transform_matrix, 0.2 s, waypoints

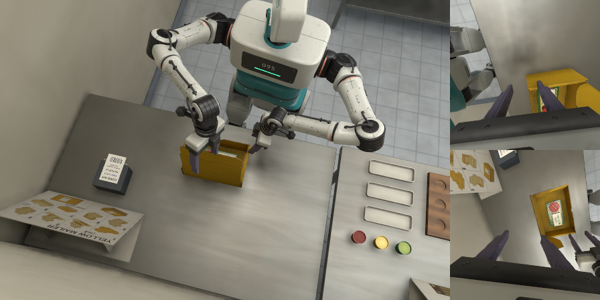R 542 -79 1178, 24 4 -97, -93 29 -22, 88. L 325 33 932, 6 -24 -97, 99 15 3, 66. Base. Camera 872 119 2272, -33 -13 -93, -37 93 0
right matrix: -0.274 -0.932 0.237 0.542 -0.956 0.291 0.038 -0.079 -0.104 -0.216 -0.971 1.178; gripper: 0.088
left matrix: -0.140 0.988 0.065 0.325 0.958 0.152 -0.244 0.033 -0.251 0.028 -0.968 0.932; gripper: 0.066
base: 0.000 0.000 0.000

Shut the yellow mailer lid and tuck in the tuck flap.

right matrix: -0.271 -0.937 0.220 0.518 -0.958 0.285 0.036 -0.083 -0.097 -0.201 -0.975 1.165; gripper: 0.089
left matrix: -0.142 0.989 0.031 0.325 0.965 0.145 -0.221 0.034 -0.223 -0.001 -0.975 0.923
base: 0.000 0.000 0.001
